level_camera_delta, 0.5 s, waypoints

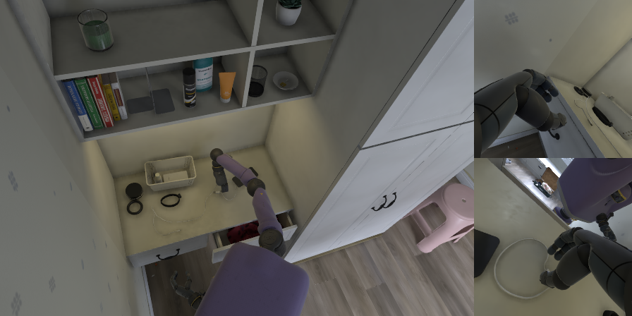R 68 1630 895, -1 100 0, 28 0 -96, 35, tips 17 15 105, 26 66 106, 7 66 106. L -114 1626 410, -12 21 97, 99 0 13, 36, tips 17 -15 106, 26 -66 107, 7 -66 107. Camera 1688, 8 83 55, 100 -9 0

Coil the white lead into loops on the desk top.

R499510495500494500499t500500501i500500500m500500500 L500500500500500500499t500500500i500500500m500500499
